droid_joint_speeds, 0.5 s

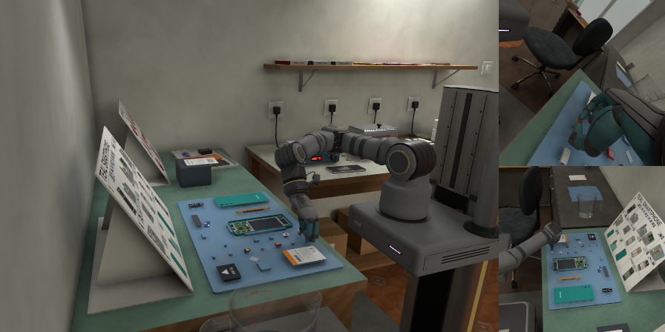R joints 77 88 93 120 -59 64 -50, 396 50 14, 0 3 -100, 7 100 3, 2, tips 15 27 90, 15 48 92, 5 37 59. Torso joints 518. Base. Camera 804 749 452, -32 -90 -30, -94 33 1

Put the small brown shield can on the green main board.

[-0.12, 0.00, 0.05, -0.44, 0.12, 0.22, -0.26, 1.00, 0.000, 0.000, 0.000, 0.000, 0.000, 0.000, 0.000, 0.000, -0.002, 0.000, 0.000, 0.000, 0.000]
